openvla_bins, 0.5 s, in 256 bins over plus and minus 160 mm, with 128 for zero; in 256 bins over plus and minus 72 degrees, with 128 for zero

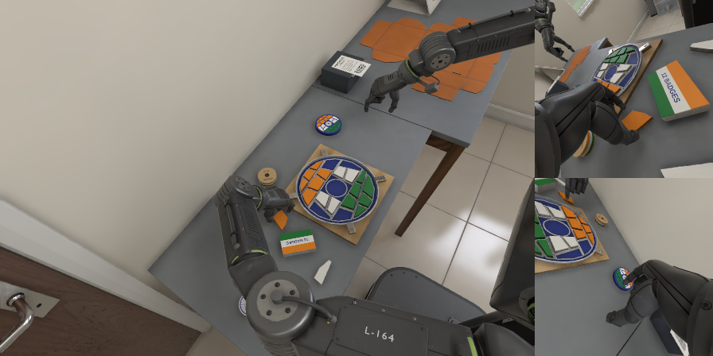R 324 -201 868, 9 55 83, -99 -5 15, 37, tips 12 5 105, 13 73 105, 5 37 62, -8 34 55, -18 33 50. L 35 100 805, 10 55 83, -87 45 -19, 27, tips 12 -12 105, 12 -67 105, 5 -36 62, -8 -34 56, -18 -33 50. Base. Camera 757, -9 -55 -83

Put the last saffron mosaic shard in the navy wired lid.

128 128 128 128 128 128 117 128 128 128 128 128 128 128 128 128 128 128 128 128 128 128 128 131 133 128 128 128 51 128 122 128 128 134 128 128 128 128 128 128 128 128 128 128 128 128 128
